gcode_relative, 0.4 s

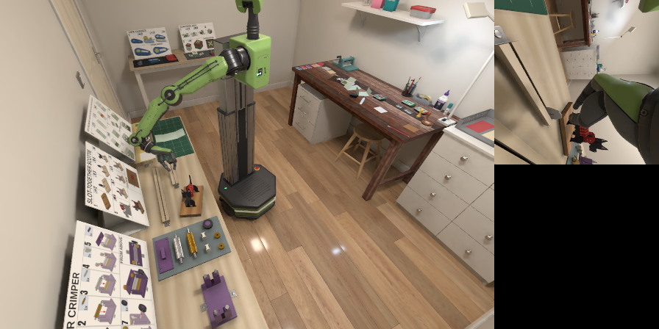R 110 -624 88, 73 -15 -67, 25 97 5, 4, tips 16 33 124, 16 60 126, 6 44 74, -10 40 66. Base. Camera 1038 -883 940, -55 47 -69, 65 76 0

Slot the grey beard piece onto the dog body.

G91 G1 X-0.2 Y-0.6 Z-15.3 A0.0 B0.0 C0.0 S3.9
